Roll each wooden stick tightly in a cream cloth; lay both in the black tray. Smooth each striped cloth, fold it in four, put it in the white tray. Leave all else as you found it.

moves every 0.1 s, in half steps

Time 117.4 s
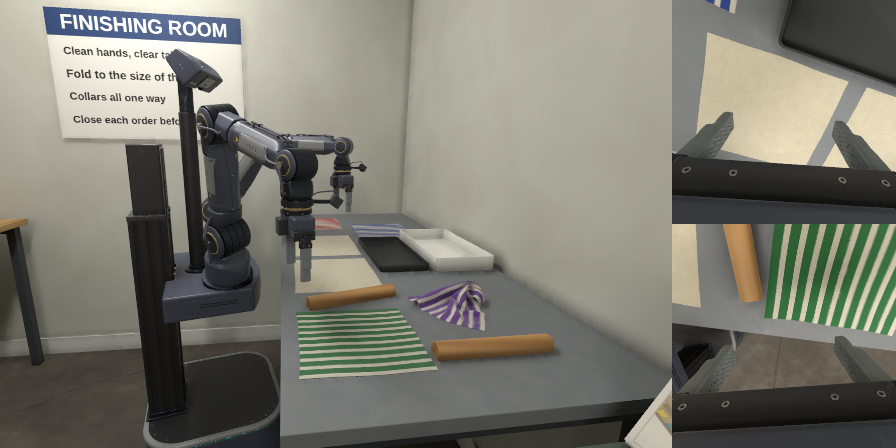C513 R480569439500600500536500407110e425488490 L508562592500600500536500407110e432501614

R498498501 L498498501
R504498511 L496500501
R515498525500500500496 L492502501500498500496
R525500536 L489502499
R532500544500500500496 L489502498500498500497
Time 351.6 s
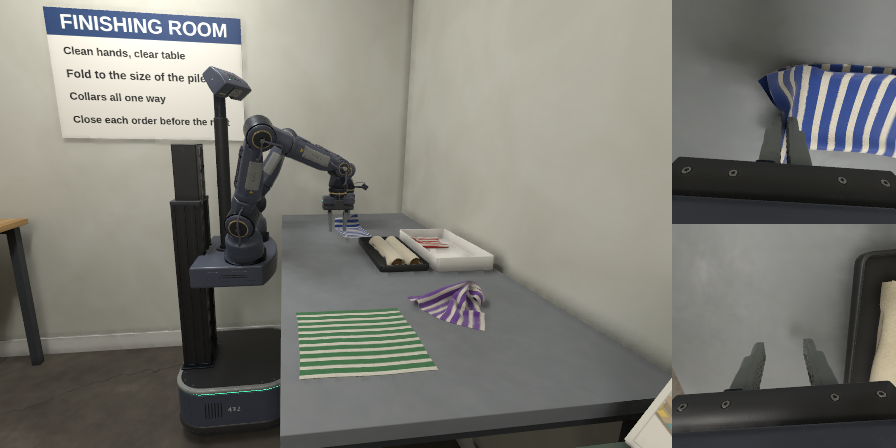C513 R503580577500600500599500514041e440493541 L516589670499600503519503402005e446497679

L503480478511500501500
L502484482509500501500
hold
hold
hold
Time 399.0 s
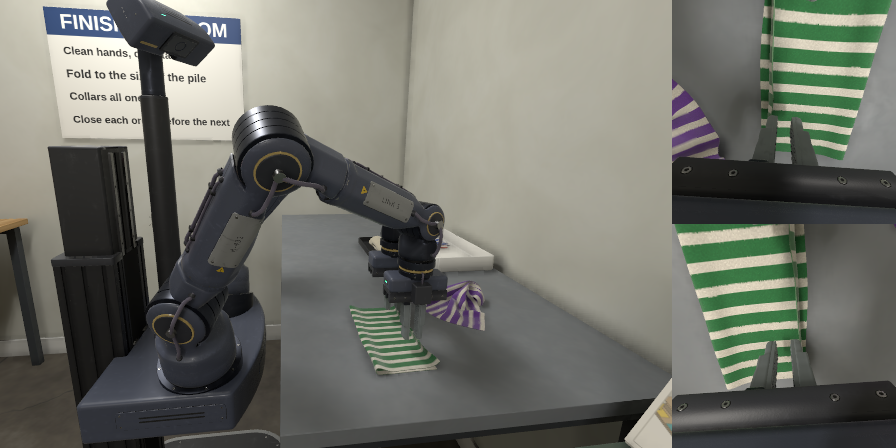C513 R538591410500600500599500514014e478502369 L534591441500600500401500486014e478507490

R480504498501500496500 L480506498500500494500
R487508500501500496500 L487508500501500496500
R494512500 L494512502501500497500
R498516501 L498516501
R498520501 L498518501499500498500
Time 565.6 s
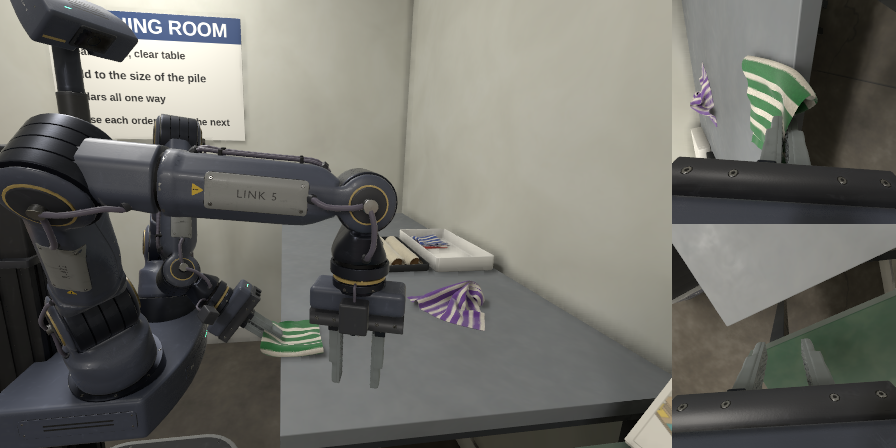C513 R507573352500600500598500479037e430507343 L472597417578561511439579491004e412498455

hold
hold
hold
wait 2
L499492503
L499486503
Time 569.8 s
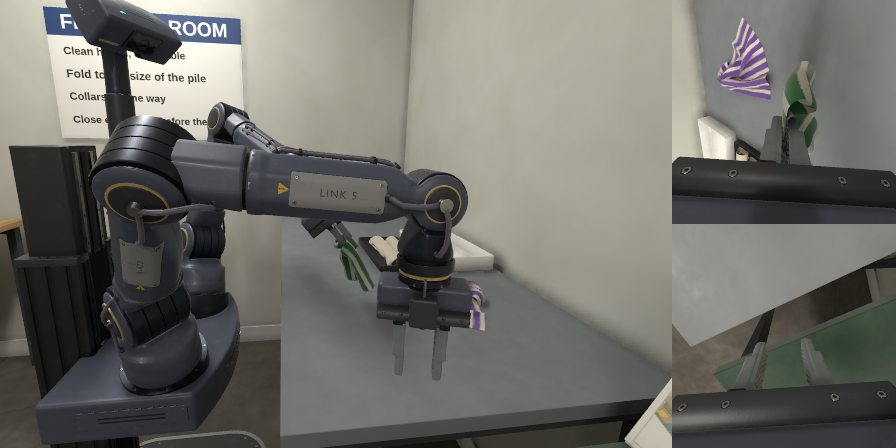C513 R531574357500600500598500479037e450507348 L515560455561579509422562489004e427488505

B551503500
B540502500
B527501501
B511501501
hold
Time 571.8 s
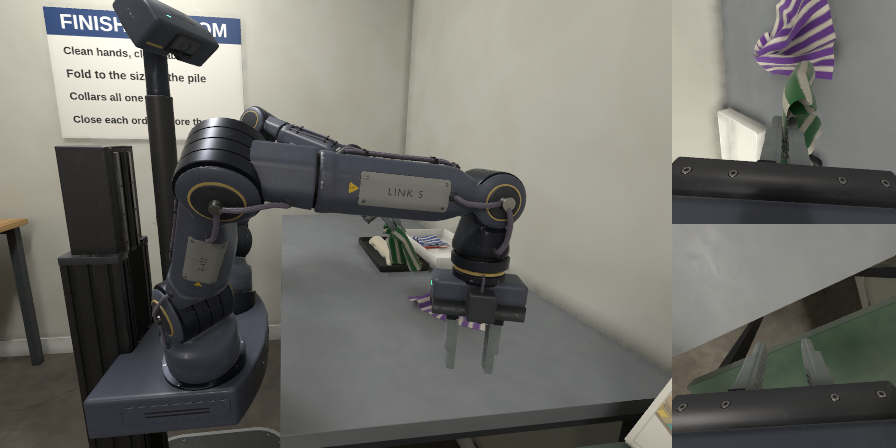C513 R546574360500600500598500480037e469507351 L544557479561579509422561489004e446489515

L552488579
L552490577
L550494574
L550498574
L553498575501500497500
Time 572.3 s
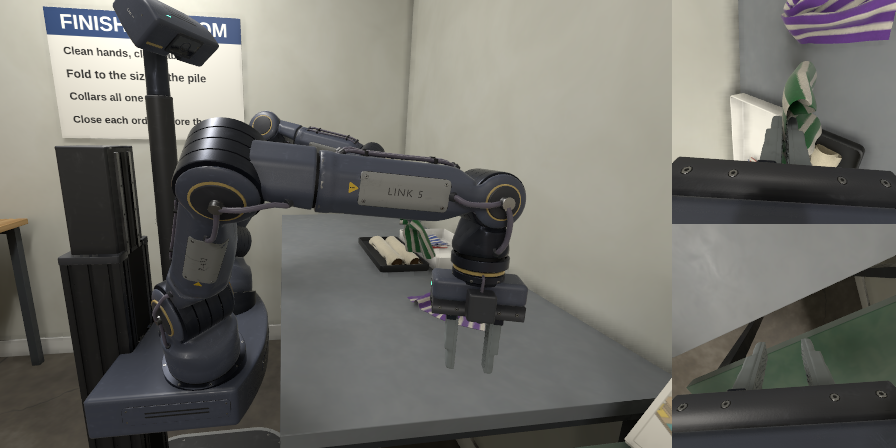C513 R546574360500600500598500480037e468507351 L561555502561579509422562489004e451492520

L554498579501500496500
L555498581500500494500
L558498584500500494500
L559498579501500491500
L557496576501500491500
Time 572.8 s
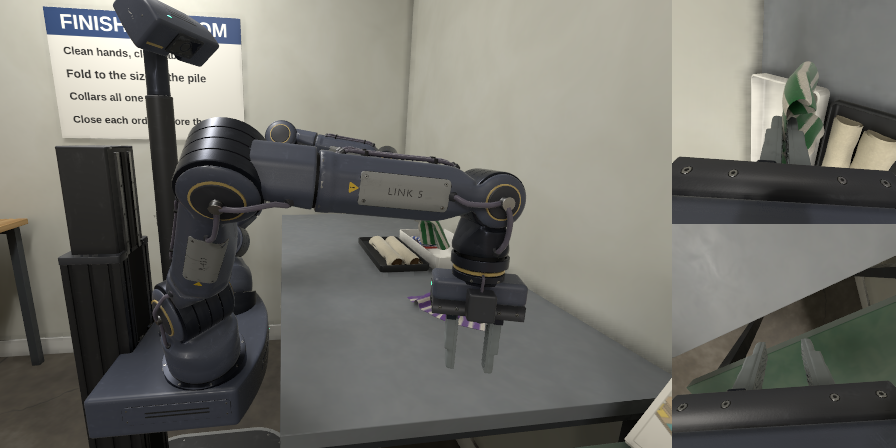C513 R546574360500600500598500480037e468507351 L577555523565575509426566489004e461498526

L554498570501500491500
L550498561502500493500
L549500551502498493500
L543502540500500494500
L541506535500500494500
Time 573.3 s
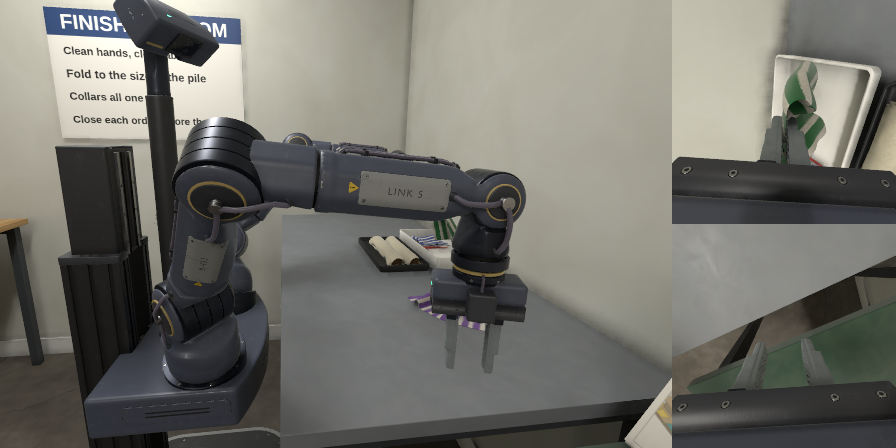C513 R546574360500600500598500480037e468507351 L591556538569571509429570490004e471506530

L540512531501500496500
L539518527501500496500
L538520525501500496500
L536522526502500495500
L533522523501500496500
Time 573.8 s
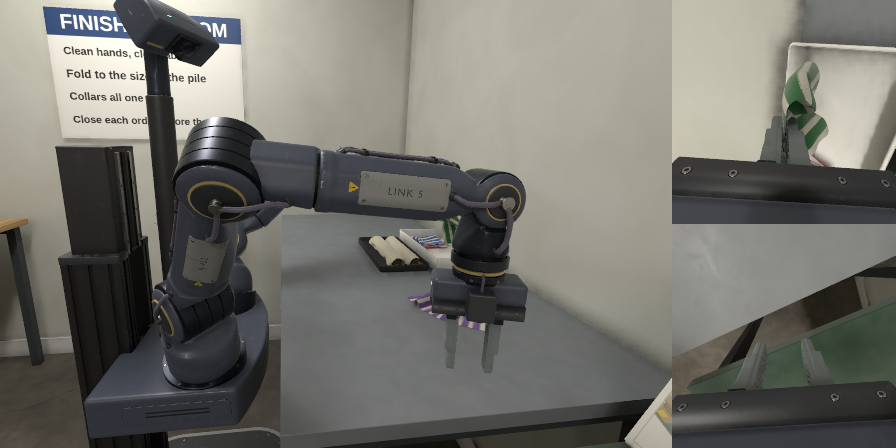C513 R546574360500600500598500480037e468507351 L602562545572569510432573491004e481517532

L529522518501500496500
L525522517501500496500
L520516514
L515510512
L508506506
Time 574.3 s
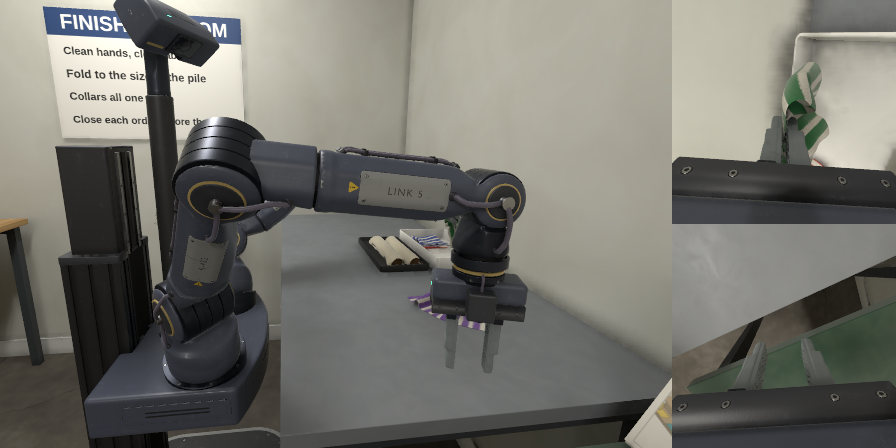C513 R546574360500600500598500480037e468507351 L609566549573567510433574491004e487525533

L501502502
hold
hold
hold
hold
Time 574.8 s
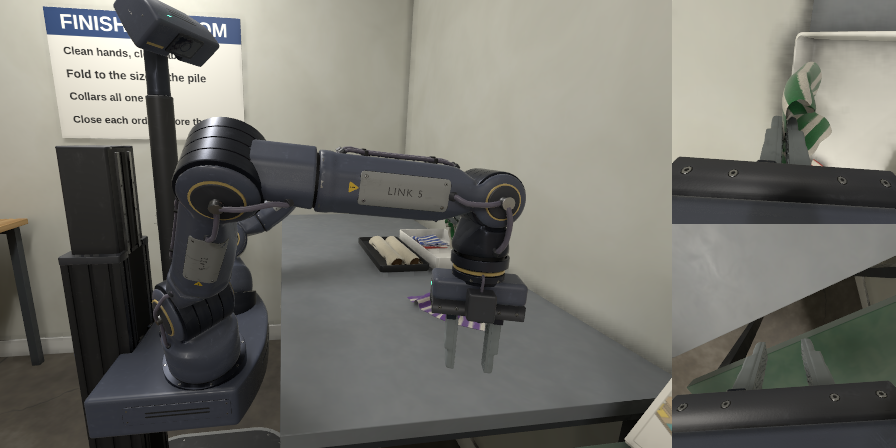C513 R546573360500600500598500480037e468507351 L609567549573567510433574491004e488525533

hold
hold
hold
hold
L507500502499508498500
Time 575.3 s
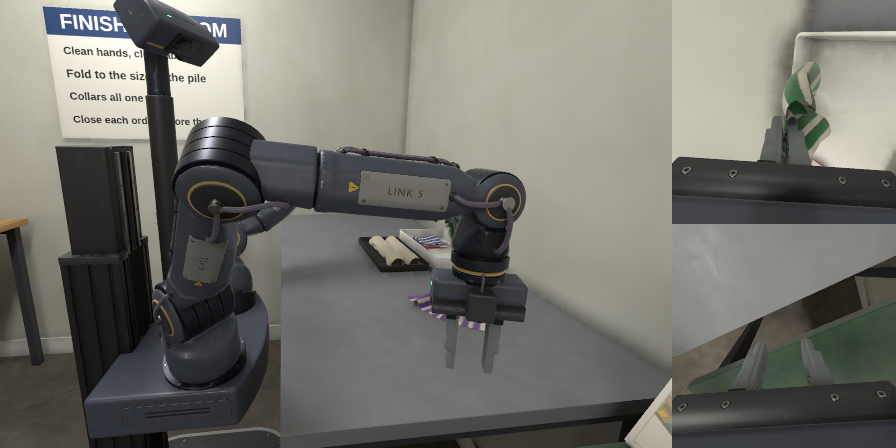C513 R546573360500600500598500480037e468507351 L609566548574567510433574491004e488525533

L516500503501516496500
L521504506501522496500
L521502506501524496500
L519504506501522496500
L514508504499520496500
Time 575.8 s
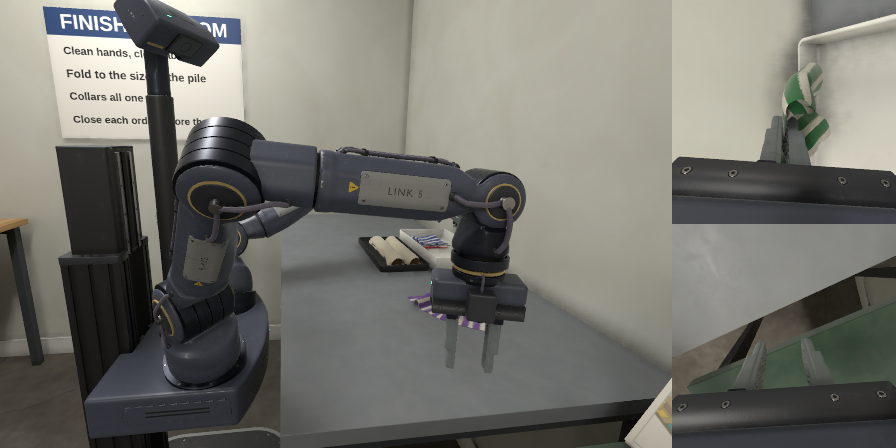C513 R546573360500600500598500480037e468507351 L615568550576565495436576505004e493538535

L504514501499512498500
L498518501
L494520500499502498500
L494526500500502500500
L489530499501500502500
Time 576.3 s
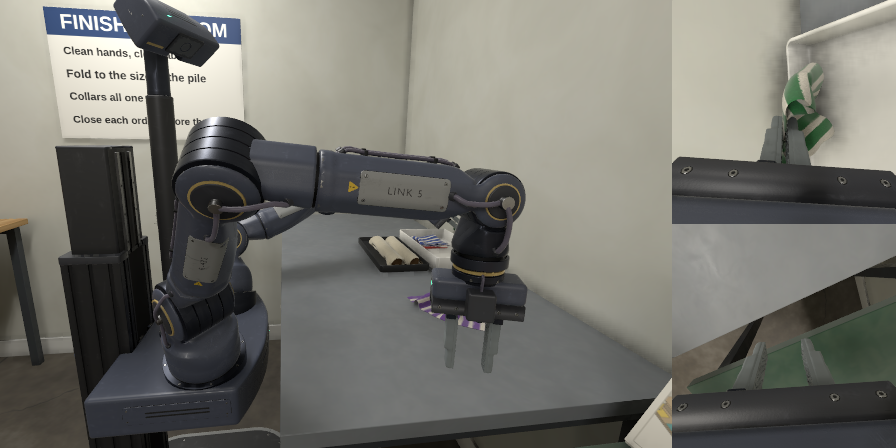C513 R546573360500600500598500480037e468507351 L615574550576564491436577507004e494542537

L484532497501496504500
L478530497501492508500
L475528494500488513500
L472528493501488515500
L468528494501488515500
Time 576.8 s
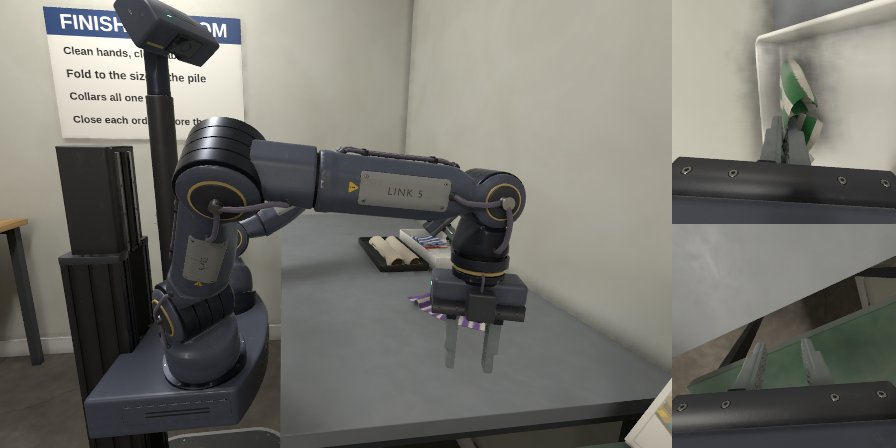C513 R546574360500600500598500480037e468507351 L609583549570571498429570502004e491536538

L467526496501488515500
L467526496501488515500
L467522496501490515500
L468522494499492515500
L471516495498492513500
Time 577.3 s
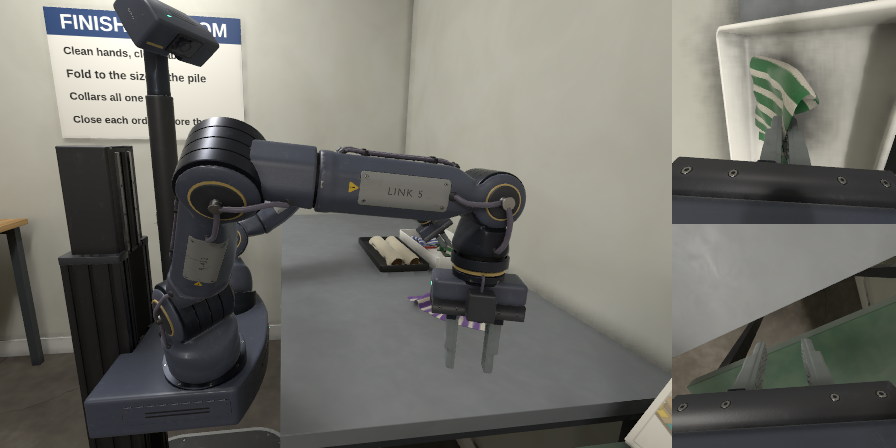C513 R546573360500600500598500480037e468507351 L601590547560580504420560494004e489530536

L471516495499494511500
L473514496499494509500
L476512498499494509500
L476510498499494509500
L478510497499496509500
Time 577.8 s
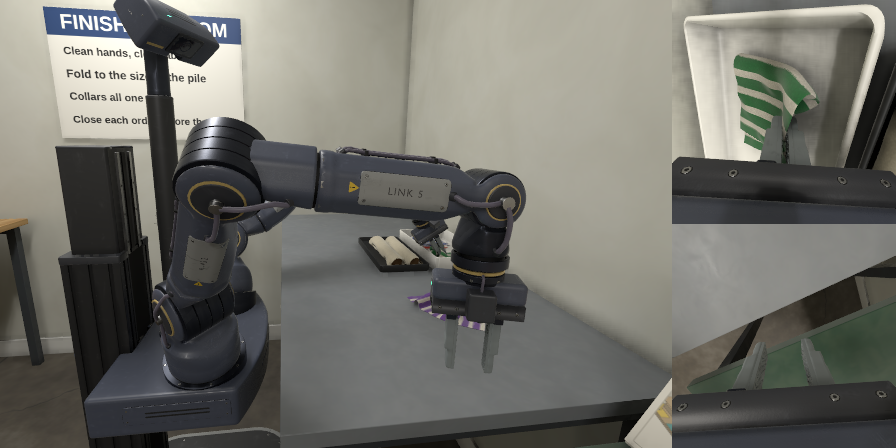C513 R546574360500600500598500480037e468507351 L594593547553585507416553489004e487527535

L482510498499498509500
L487506498500498506500
L491502499499498503500
hold
hold
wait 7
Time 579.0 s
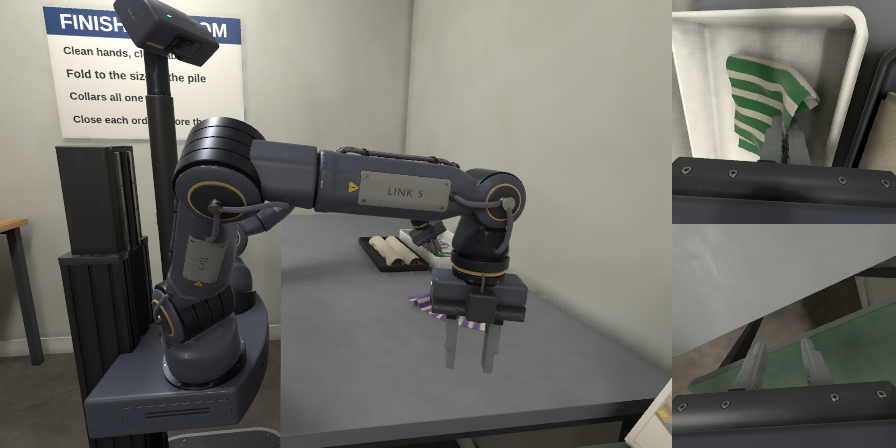C513 R546574360500600500598500480037e468507351 L592595546550587507414550488004e487526535

L500498500501500502510
L503498501501500502515
L503496501499500504500
L498496501498500511534
L493494498496500520500
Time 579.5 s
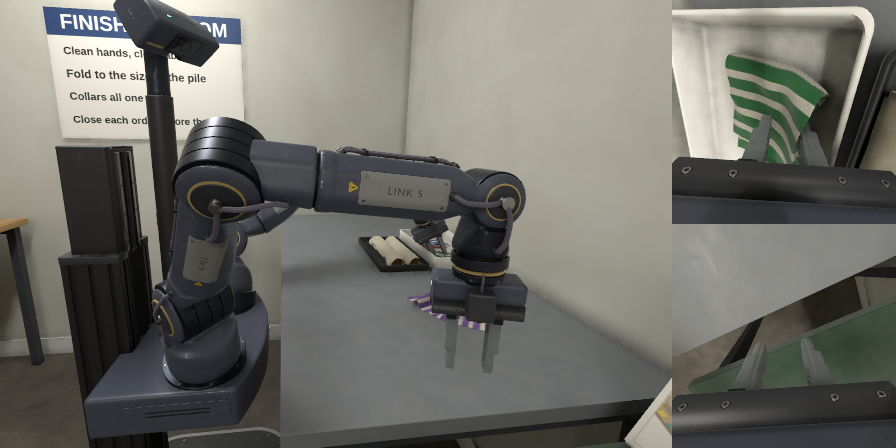C513 R546573360500600500598500480037e468507351 L593594546544590506411544487034e489529534

L489494498496500525512
L487490498498500518500
L485484499
L485474499
L485466499
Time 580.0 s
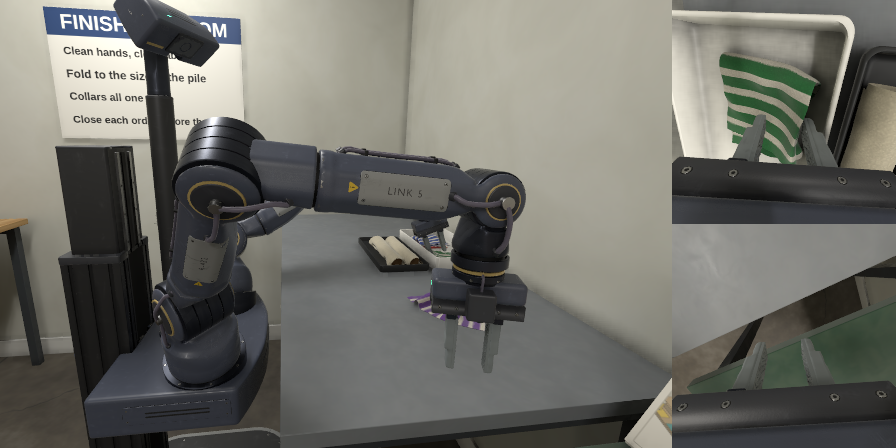C513 R546573360500600500598500480037e468507351 L590590546534594505407534487039e492532531

L484462497
L482456496
L477450495
L474446492
L473450488
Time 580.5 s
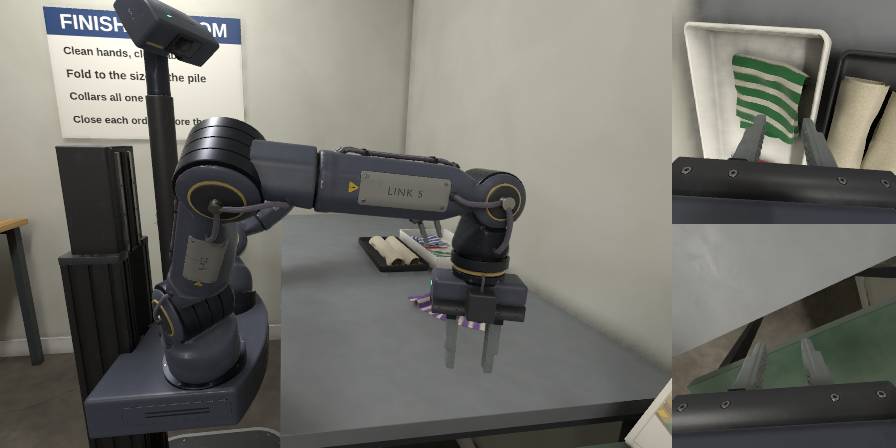C513 R546573360500600500598500480037e468507351 L584577544534594505407535487039e487523531

L470456481499500503500
L469462470499500509500
L470468462498500513500
L472474461498500513500
L476480468498500511500
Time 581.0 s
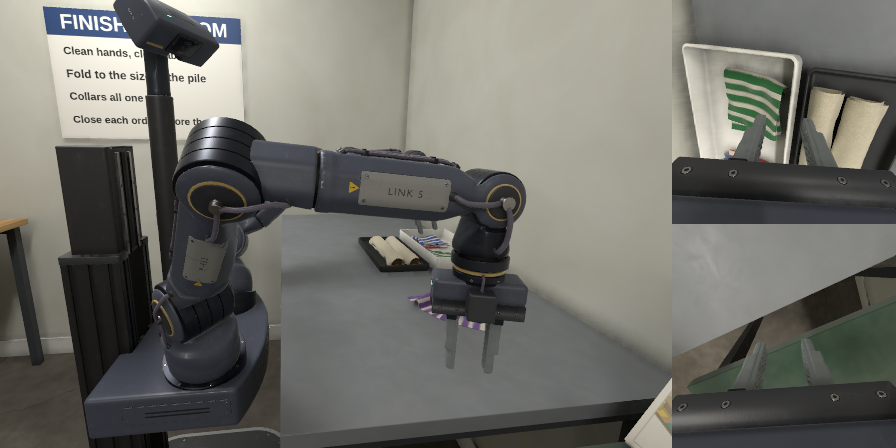C513 R546574360500600500598500480037e468507351 L577569535526597504404526486039e483517528

L485488482
hold
hold
hold
R506500517500492500500 L491502486501500502500
R517502537500484500500 L487506473499498503500
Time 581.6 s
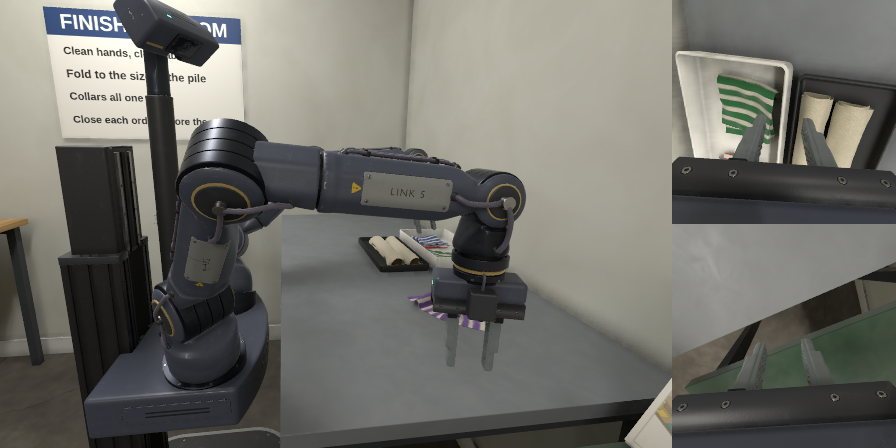C513 R547574362500600500599500484037e469507351 L575568532523597504404523486039e483516526

R526506552500478500500 L483506462499498504500
R529506560500474500497 L479508456498498507497
R534506569500468500500 L476510447498498507500
R535506573499466498500 L475510445498498507500
R537508578499464498500 L474512441498498507500
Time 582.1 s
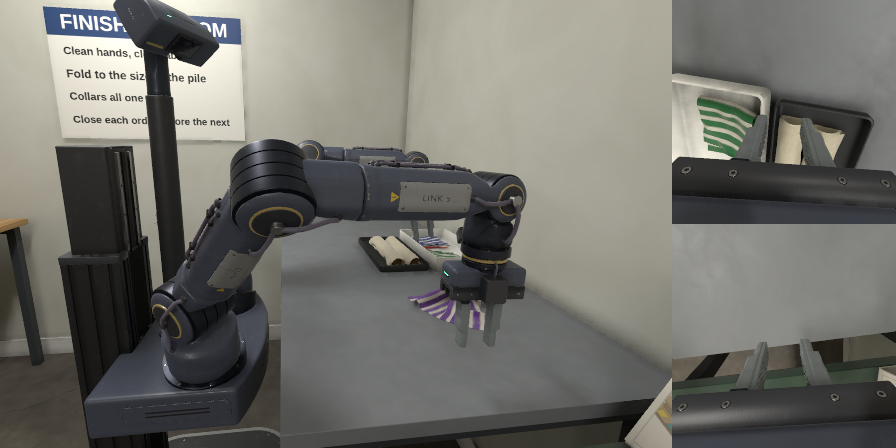C513 R557576380500600500599500512034e481512355 L570571518518598503403518484036e481512523

R540510579500464500500 L473512439498498507500
R538510580500464500500 L473514439498496507500
R534510575500466500500 L476512441498496507500
R530508568501468497500e551532531 L477512444498498507500
R526510563501470497500 L478514448498498507500
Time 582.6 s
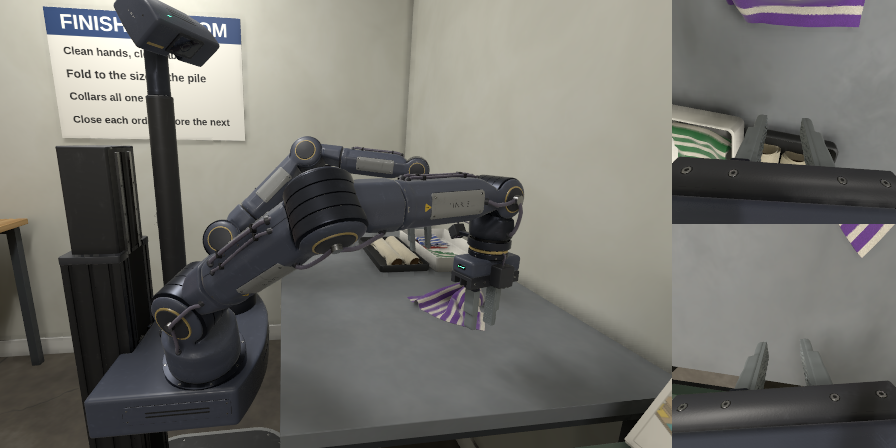C513 R566579398500600500592500540034e496520363 L564575504512599502403512481036e480509517

R523510562500470500500 L478516446
R523510560500470500500 L478516448499500504500
R521512561501470497500 L478518446499498504500
R520514559501470497500 L477520444498498505500
R519514557501470497500 L478520446
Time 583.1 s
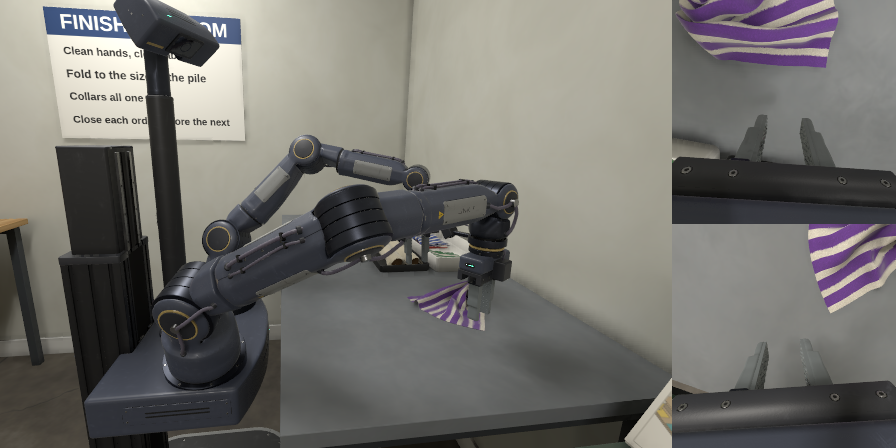C513 R573583416500600500574500567034e506526374 L558581487507600501402507479036e480508512

R519514557501470497500 L478522448499498503500
R516514554502472499500 L479520450499498504500
R515514550502474499500 L481518451
R513512544501476497500 L483518457499498503500
R512508540501478497500 L485516461499498503500
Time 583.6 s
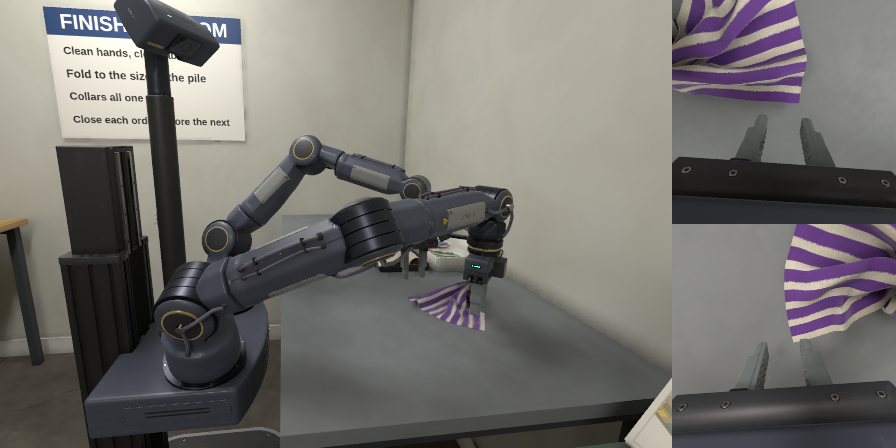C513 R578587430501600502555498584034e512532385 L553586474504600501403504477036e481508507

R509506533499484498500 L488512470
R506506525499488498500 L490508476501500502500
R503502514500492500500 L492504488
hold
L498498501
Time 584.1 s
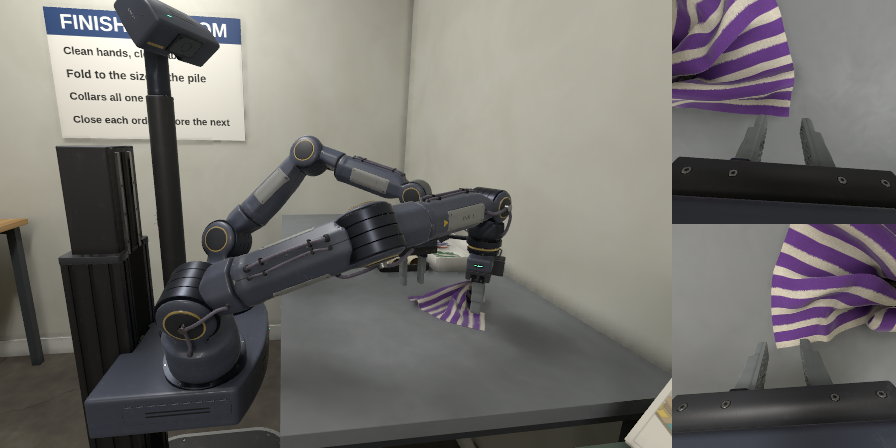C513 R580588434501600502548498588034e514534390 L551588470503600501403503477036e482509504

hold
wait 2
R497508499 L498508501
R499518498 L499518498500498500500
R499524498502498499500 L501524496
R500526500e505518490 L501526496
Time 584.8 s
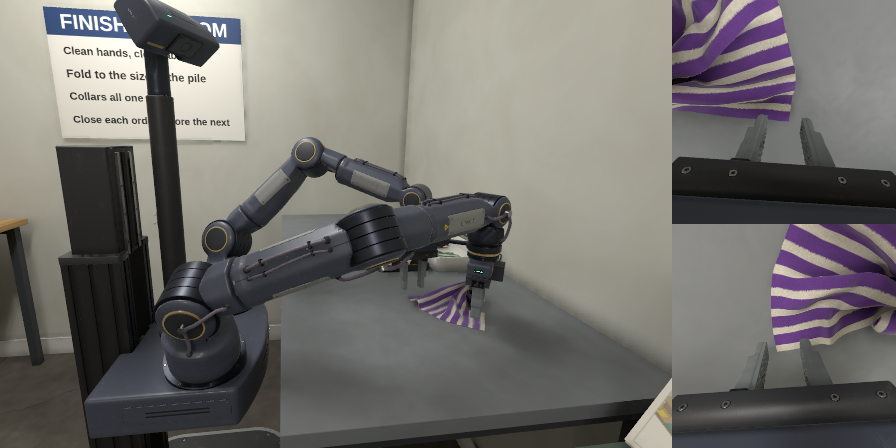C513 R580591434501600502547498588034e514536389 L552592469503600501403503476036e483510504

R499524498e506518494 L499524498498498501500
R500520500e506514498 L500520500
R498514501 L497514499
R498510501 L497510499
R497510499 L498510501
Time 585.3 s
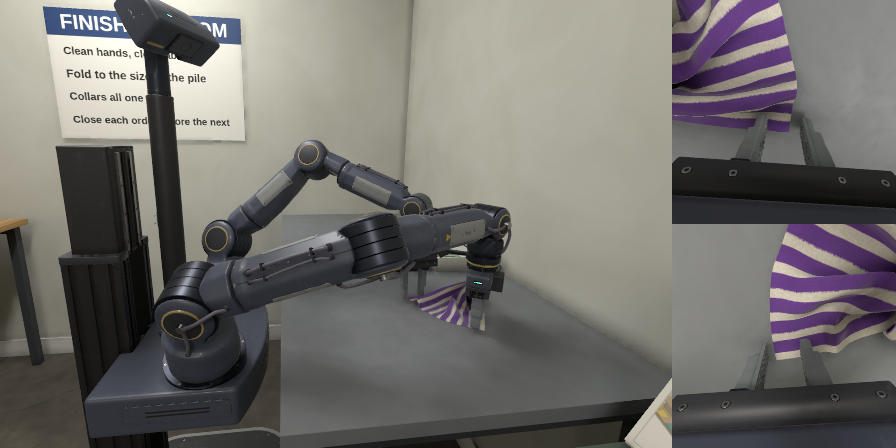C513 R580597434501600503547497588034e515538387 L552597469502600500403502476036e485511503

R498508501 L498510501
R498506501 L498508501
R498504501499498498500 L498504501
R498504501 L498504501
R498502501500500500500
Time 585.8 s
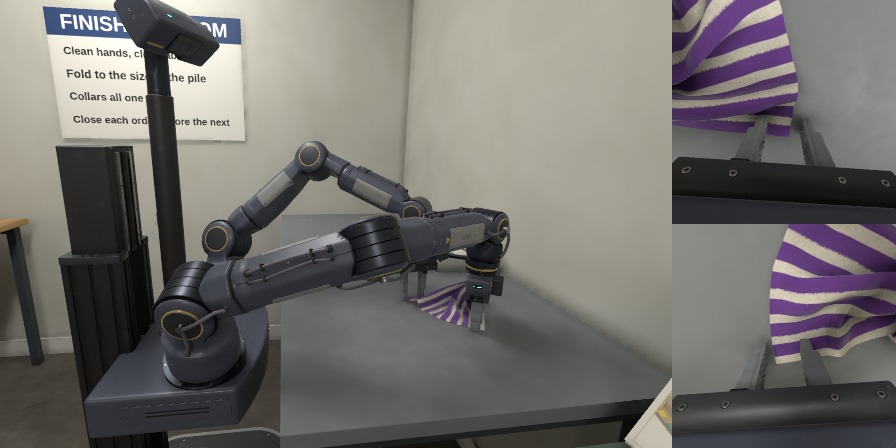C513 R580599434502600502547497588034e515539387 L552599469502600500403502476036e486512503

hold
hold
hold
R499502503498500501497 L501504502500500500495
R499502503498500501492 L503504501500500500491
R499502504500500500500 L503502501
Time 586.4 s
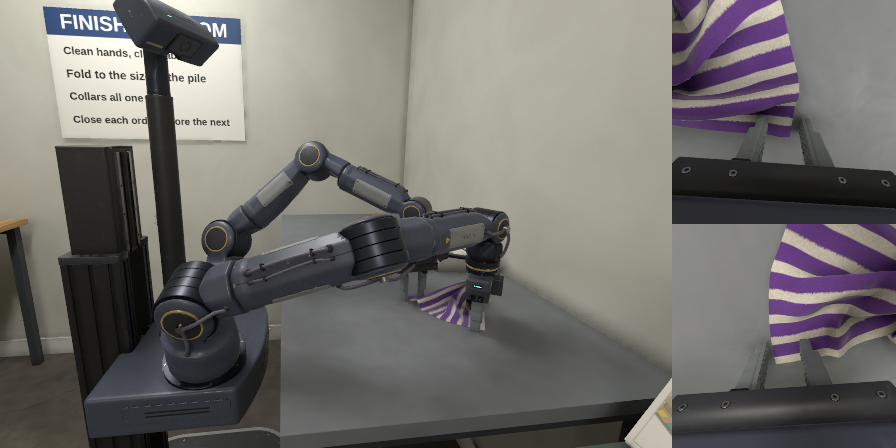C513 R580599434502600502547497588034e515539388 L552599469503600500403503475035e486512503

R499502504500500500495 L501504502500500500495
R499502504 L503504501
R499502504500500500496 L503504503500500500496
R501502504 L503504503
R499502504502500499496 L501504502502500499496
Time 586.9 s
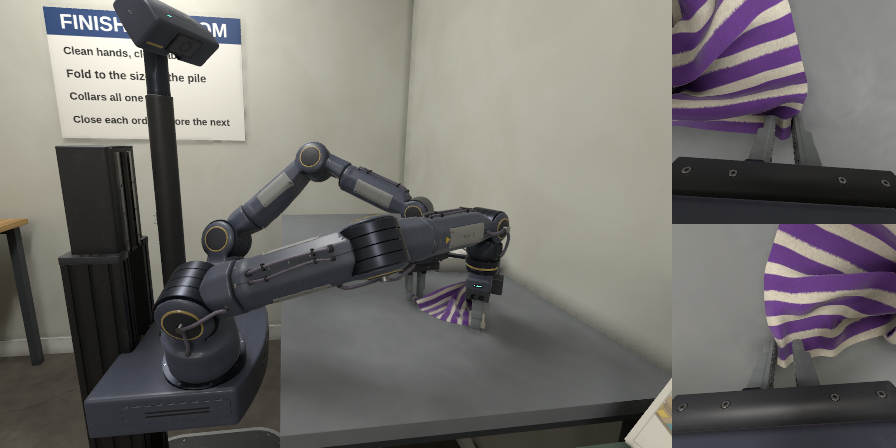C513 R581599435502600503547497588018e516539389 L553599469503600500403503475019e486513503

R499502504 L503504503
R499502504502500499496 L503504503499500498495
R500502506502500499500 L503504503499500498500
R500502506502500499497 L503504501501500497497
R500502506502500499500 L505504502501500497500
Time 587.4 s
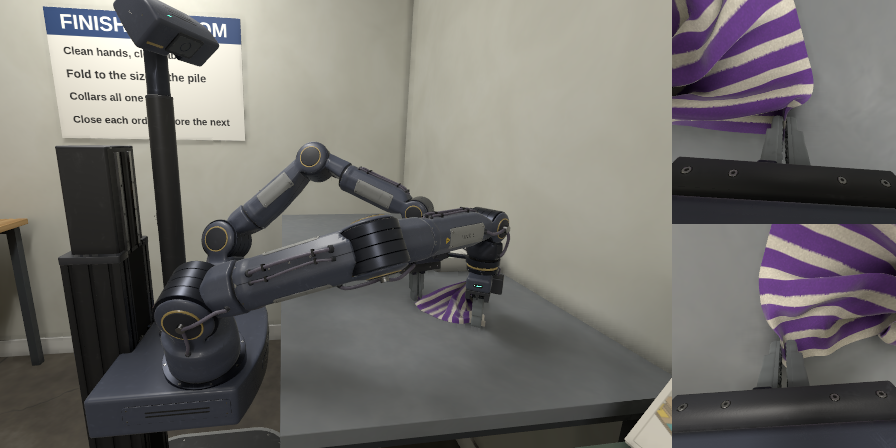C513 R582599436503600504547495588005e516540389 L555599470505600501403505475003e486513503

R500502506502500499495 L503504503
R500502506 L503504503
R500502506 L503502503
R499502504
L501504502
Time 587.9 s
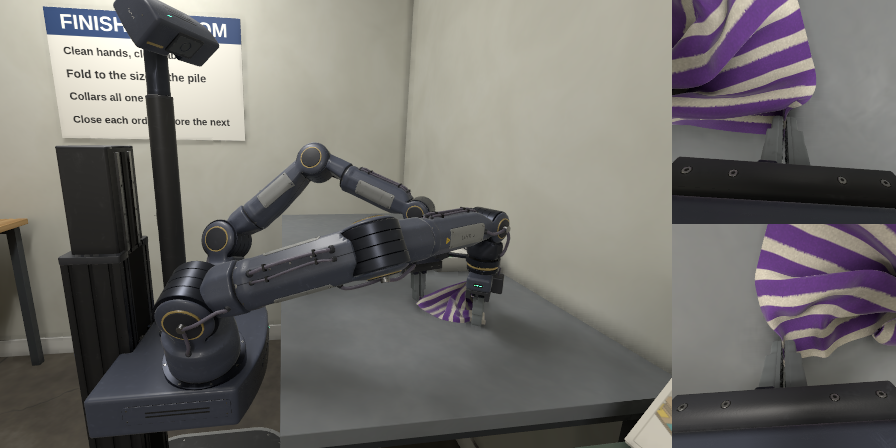C513 R582599438503600505547494588002e516540389 L556599470506600501403506475003e487513503

R499502503
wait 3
R498502501500500500505 L498502501500500500497
hold
hold
L498504501500500500505
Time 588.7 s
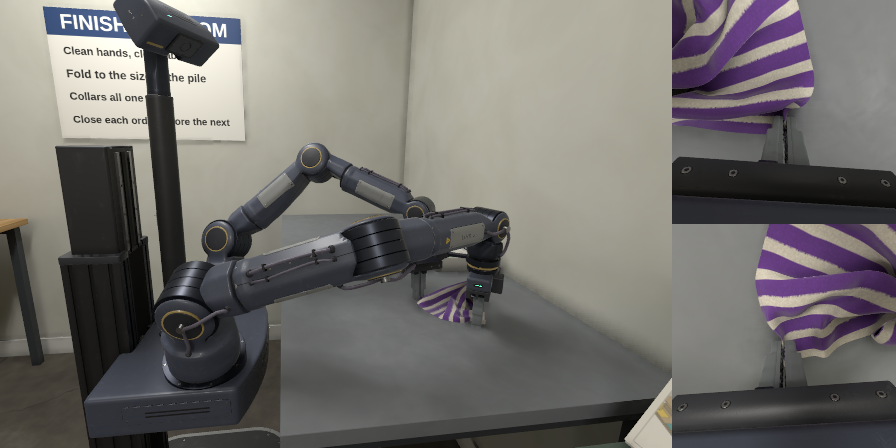C513 R582599438503600505547494588002e516540389 L556599470506600501403506475002e487513503

hold
hold
R498494501 L498494501
R496486501 L498486501
R496476499499502503500 L497476499
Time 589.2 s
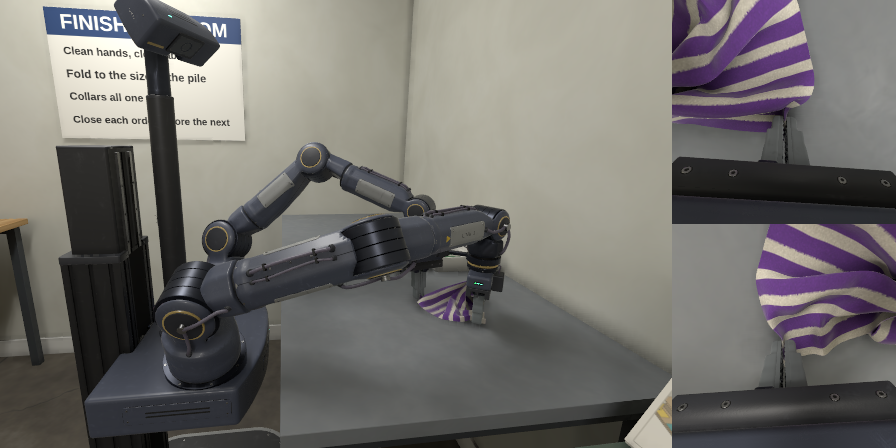C513 R582597438503600505547494588002e516539390 L556597470506600501403506475002e486513503

R493470498499504503500 L496470499500502500500
R492468496498506501500 L496466501
R491466492500508500500 L496466499
R487464486502514499500 L493464498502500499500
R482462479501522497500 L491462499501502497500
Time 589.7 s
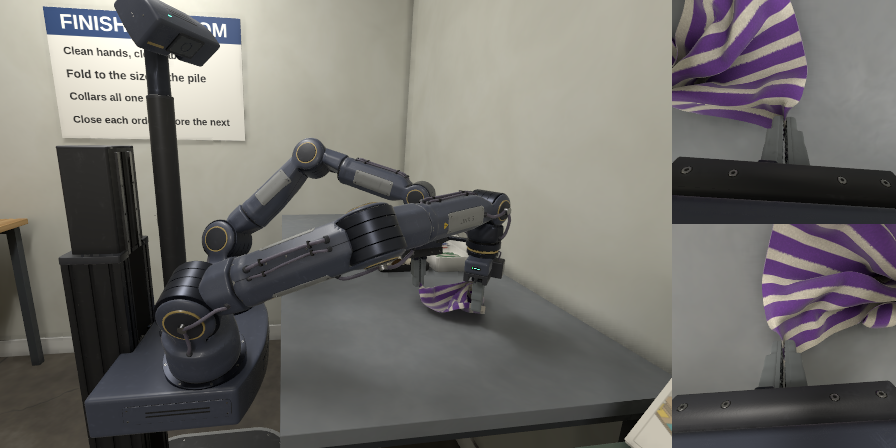C513 R580588435503600505555494583002e514535389 L555588470506600502403506476002e484510503

R478458472501528497500 L489460498
R473458471502532499500e479476463 L486458496501502497500
R469456466504536499500e473470458 L484456495501502496500
R469454466503534497500e467464460 L484454495501502496500
R466450467503532497500 L482452496501504496500
